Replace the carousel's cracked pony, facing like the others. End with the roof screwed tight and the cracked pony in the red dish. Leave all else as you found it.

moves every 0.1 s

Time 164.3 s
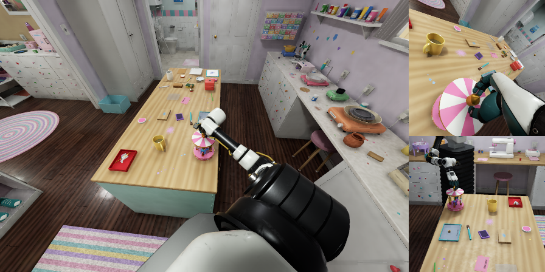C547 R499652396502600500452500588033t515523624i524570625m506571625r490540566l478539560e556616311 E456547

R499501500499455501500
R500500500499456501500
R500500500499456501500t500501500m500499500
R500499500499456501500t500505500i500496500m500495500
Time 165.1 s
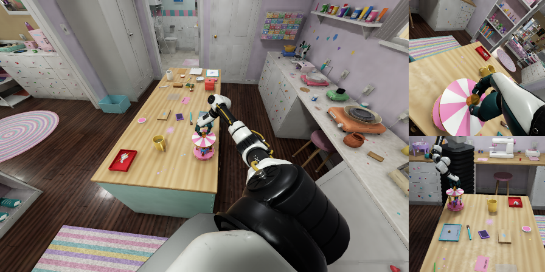C547 R499652396500600501402500482023t515527624i524566625m506564626r490540566l478539560e544604327 E456547

R500500499500502500500i500496500m500495500
R500500499500508500500t500502499i500501500m500499499
R501501500500523499500t501510498i499499499m500497498r500500499l501500499
R501501500500538499500t502517496i499496499m500494497r500500497l501500497
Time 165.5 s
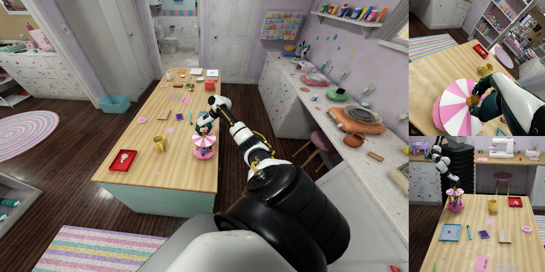C547 R499652397501600500400501496021t514527624i524565625m506563625r490540566l478539559e548605325 E456547

R500501498500544500500t502518495i499492498m500491496
R499500498500544501500r500500497l501500497
R499500499500543501500t502515496i499491498r500500497l501500498
R499500499501544500500l500500498
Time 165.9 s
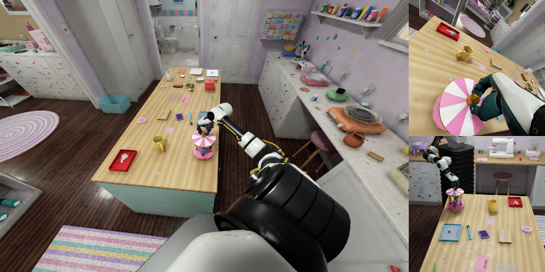C547 R499652397500600499416501555019t514529624i524564625m507563625r490540562l479539556e560609316 E456547

R499500499501546500500r500500497l500500498
R499500499501549500500
R499501499500554499500t503516495i498493497r500501497l500501498
R499501499500558499500
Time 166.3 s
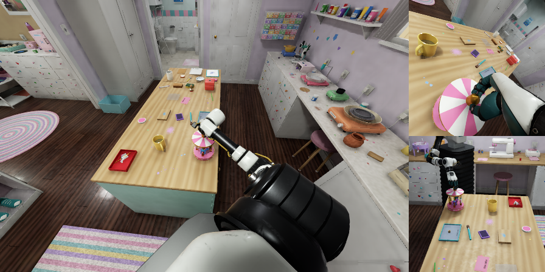C547 R499652397500600500471500596019t514529624i524564625m507562625r490540559l479540554e551620308 E456547

R499500500500559499500
R499500500500558499500m499492497r500501498l500501498
R499500500500559499500
R499500500500559498500
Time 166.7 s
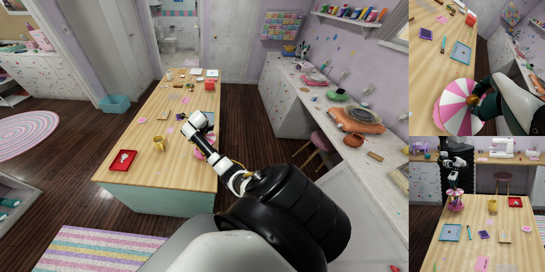C547 R499652397499600500551501586019t515528624i523563624m506561625r490542556l478541551e526624307 E456547

R499500499500559498500r499502499
R499500499500557499500
R500500500500554499500
R500500499499548499500
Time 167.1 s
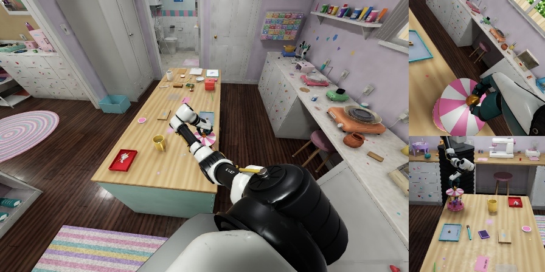C547 R499653397499600501595501532019t514528624i523563624m506561625r490543556l478541551e507613317 E456547

R500499499499529499500
R500499499499512499500
hold
hold
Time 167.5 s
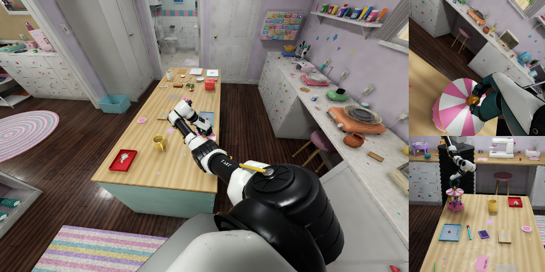C547 R499652396500600500600500497019t514528624i523563624m506562625r490543556l478541551e502606322 E456547

Ri500494499m500493498
R500500499500498500500t502508498i500497499m500497499
R500500500500497500500t500499500i499500500m500500499
R501500500500495500500t500497500i499502500m500502500
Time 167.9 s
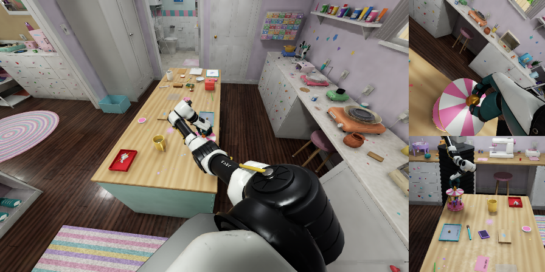C547 R499652396500600500600500500022t514527624i523564625m506562625r490543556l478541551e502607321 E456547

R500500500500489500500t500496500i500504500m500504500
R500500499500473500500t500497500i500504500m500504500
R499500499500456500500i500501500
R500501498500446499500i500501500m500504500r500499502l500499501
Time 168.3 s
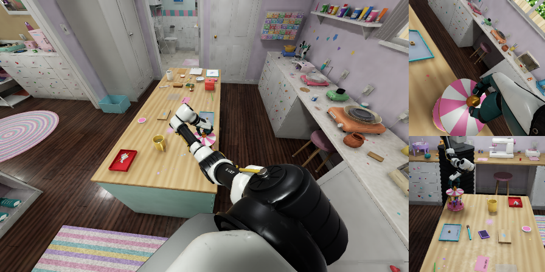C547 R499652397500600500590500543029t514523624i523567625m506567625r490543556l478541551e509615315 E456547

R500500499500443500500t501500500i501501500m500504500r500498504l500499503
R500500499500443500500i501502500r501497505
R500500499500442500500r500499506l501499505
R499501499500441500500i500502500
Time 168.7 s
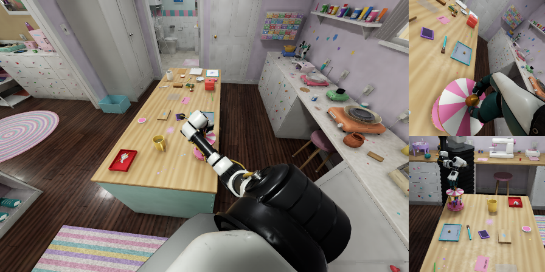C547 R499652397501600499530500595031t515523624i524569625m506570625r490541562l478540556e529625307 E456547

R499501499500443501500r500501503l500500503
R499501499500443501500r500500502l500500502
R499500499500444501500r500500502
R499500499500448501500l501500501
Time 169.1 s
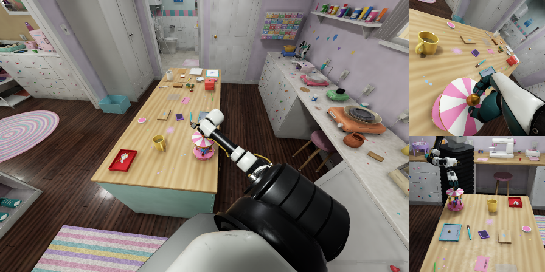C547 R499653397502600500452500588032t515523624i524570625m506570625r490541565l478539558e553619309 E456547

R499500500499453502500r500499501l501500501
R499500500499455501500
R500500500499456501500
R500500500499456501500m500499500
